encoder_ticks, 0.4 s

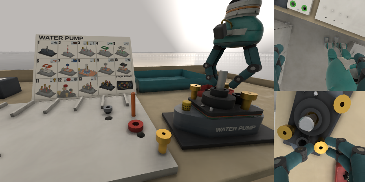R joints 51 104 -38 122 103 -84 33, 343 -396 115, -1 -1 -100, 100 6 -1, 20, tips 0 -19 144, 12 19 146, -12 19 146. L joints 138 85 -83 101 -51 114 -37, 344 276 398, 0 0 -100, 0 -100 0, 126, tips 0 75 145, 12 -74 147, -12 -74 147. Torso joints 473. Base. Head -29 18. Camera 190 -45 189, 83 -45 -31, -48 -88 0
2628,3235,1618,3435,3223,1093,2425,20,0,-19,144,12,19,146,-12,19,146,3617,3010,1108,3193,1469,3349,1628,126,0,75,145,12,-74,147,-12,-74,147,473,0,0,2048,1723,2256

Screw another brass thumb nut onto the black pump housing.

2609,3235,1637,3429,3225,1093,1921,20,0,-19,145,12,18,147,-12,19,146,3617,3010,1108,3193,1469,3349,1628,126,0,75,145,12,-74,147,-12,-74,147,473,0,0,2048,1725,2255
